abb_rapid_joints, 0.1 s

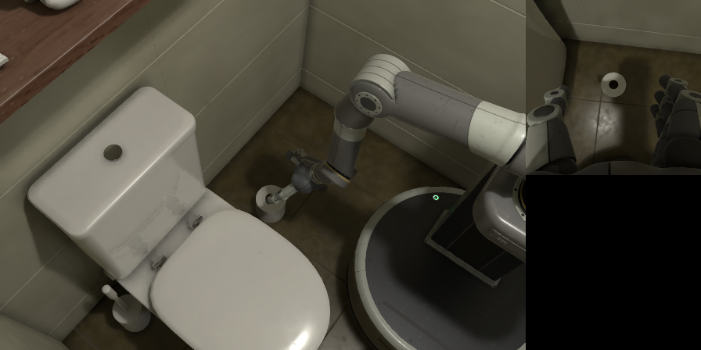R joints 87 90 0 91 10 -40 100, 92 -573 334, 3 -55 -83, -100 -6 0, 150, tips 0 -88 176, 30 85 178, 0 85 178, -30 85 178. Torso joints 611. Camera 713 -197 1765, -36 -28 -89, -62 79 1
MoveAbsJ [86.7,89.9,-0.1,91.0,10.3,-40.0,100.2], vmax, fine, tool0;
g_MoveTo 149.8;
Set_thumb [0.0,-87.9,176.2];
Set_index [30.3,85.1,178.1];
Set_middle [0.0,85.2,178.1];
Set_ring [-30.3,85.1,178.2];
Set_torso [610.9];

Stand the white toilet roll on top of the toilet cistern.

MoveAbsJ [86.7,89.3,-0.1,91.6,10.4,-40.1,100.2], vmax, fine, tool0;
g_MoveTo 150.2;
Set_thumb [0.0,-87.7,176.2];
Set_index [30.3,84.8,178.3];
Set_middle [0.0,84.8,178.3];
Set_ring [-30.3,84.8,178.4];
Set_torso [586.8];
